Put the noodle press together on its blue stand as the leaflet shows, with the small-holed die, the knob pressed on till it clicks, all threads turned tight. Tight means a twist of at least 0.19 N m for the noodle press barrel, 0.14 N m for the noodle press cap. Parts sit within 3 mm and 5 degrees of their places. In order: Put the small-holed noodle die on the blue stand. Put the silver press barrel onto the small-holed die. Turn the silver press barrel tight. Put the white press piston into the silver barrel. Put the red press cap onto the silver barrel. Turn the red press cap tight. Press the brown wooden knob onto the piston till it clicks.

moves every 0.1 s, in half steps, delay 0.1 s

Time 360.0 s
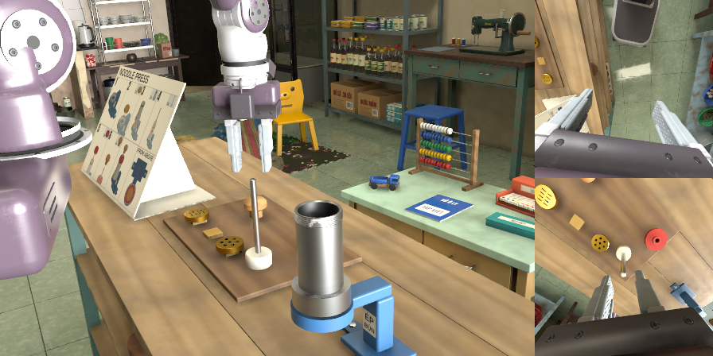C519 R489568454500600499598500482036e464452428 L380527455500600500402499478094e354436400

hold
hold
hold
R499498496
hold
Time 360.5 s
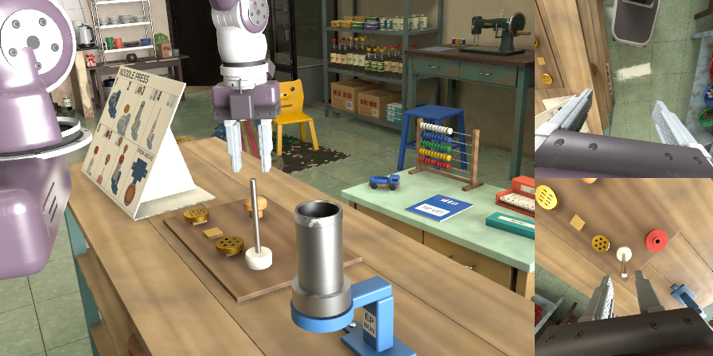C519 R489568454500600499598500483036e464452428 L380527455500600500402499478094e354436400

hold
hold
R498508498
R498520500
R498532500
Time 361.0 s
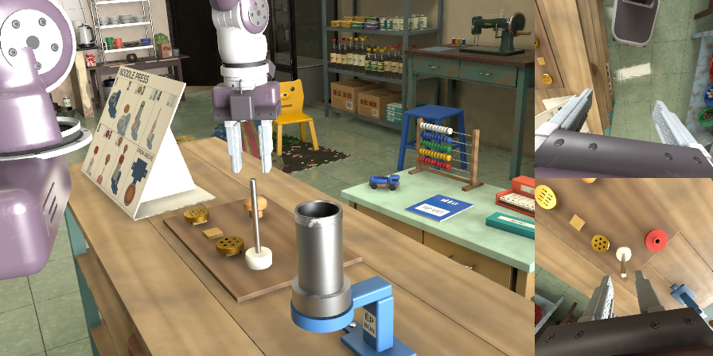C519 R489570454500600499598500482036e466453429 L380527455500600500402500478094e354436400

R498538500
R498540498
R498538498
R500532498
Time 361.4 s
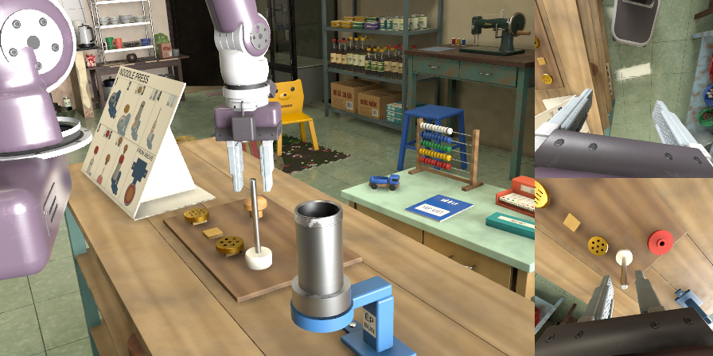C519 R489579454499600499598500482036e469459433 L380527455500600500402499478094e354436400

R497524497
R497512497
hold
hold
